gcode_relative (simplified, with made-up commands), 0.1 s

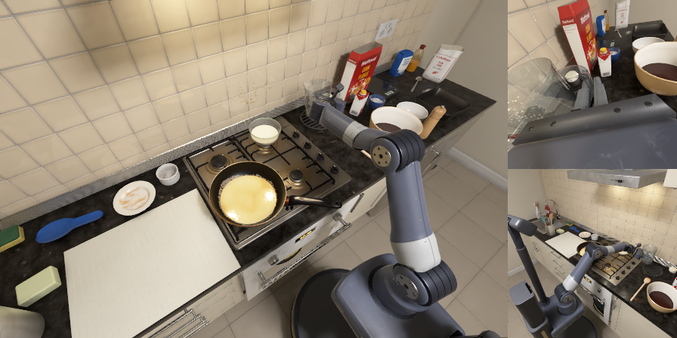R 735 -253 197, 40 -86 -31, -89 -45 8, 9. Base. Camera 137 483 792, 56 -29 -78, -47 -88 -1

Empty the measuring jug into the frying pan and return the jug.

G91 G1 X3.6 Y-8.9 Z-10.6 A0.8 B-0.2 C-1.6 S0.0
